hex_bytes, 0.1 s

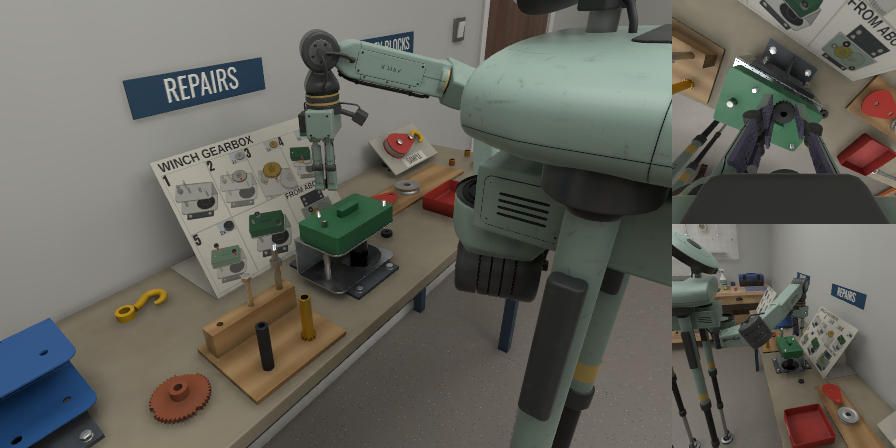R -34 330 828, 1 100 1, 21 -1 98, 27. Base. Camera 536, -3 47 88, 100 5 0

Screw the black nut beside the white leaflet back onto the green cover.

83576A842805804771CEE800800800
